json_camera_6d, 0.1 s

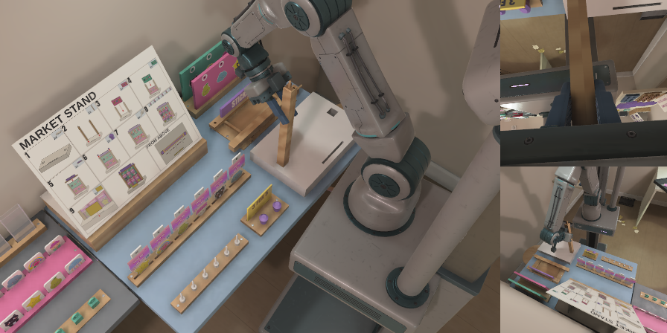R 95 -127 1271, 53 78 33, 65 -63 43, 23. Base. Camera 1218, 1 -57 -83
{"arm": {"position": [0.095, -0.127, 1.271], "rotation": [-0.542, 0.014, 0.840, 0.651, -0.626, 0.430], "gripper": 0.023}, "base": [0.000, 0.000, 0.000]}

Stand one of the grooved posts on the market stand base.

{"arm": {"position": [0.093, -0.118, 1.285], "rotation": [-0.542, 0.015, 0.840, 0.650, -0.626, 0.430], "gripper": 0.000}, "base": [0.000, 0.000, 0.000]}
